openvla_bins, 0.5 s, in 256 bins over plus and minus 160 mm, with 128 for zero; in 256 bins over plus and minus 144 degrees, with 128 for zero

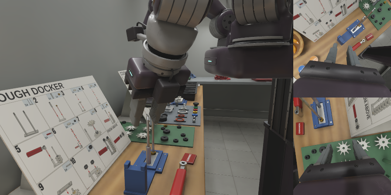R -15 101 792, -13 93 -33, -96 -4 27, 63. L -3 37 393, -21 74 64, 91 -9 41, 32. Base. Camera 326, -2 -98 -19

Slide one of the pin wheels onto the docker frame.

127 135 132 128 128 128 172 128 128 128 128 128 128 87 128 128 128
